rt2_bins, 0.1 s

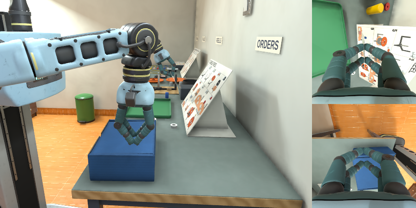R 507 -242 153, -5 -1 -100, -99 -13 5, 0, tips 19 -7 130, 19 6 130, -19 7 130, -19 -7 131. L 521 455 191, 50 7 -86, 86 10 50, 0, tips 19 6 130, 19 -6 129, -19 -4 130, -19 7 130. Base. Camera 636 -707 379, -16 94 -29, 99 17 1

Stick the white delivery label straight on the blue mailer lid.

0 128 128 128 128 128 128 255 128 128 128 128 128 128 128 128 128 128 128 128 125 107 128 128 127 129 255 128 128 128 128 128 128 128 128 128 128 128 128 128 128 128
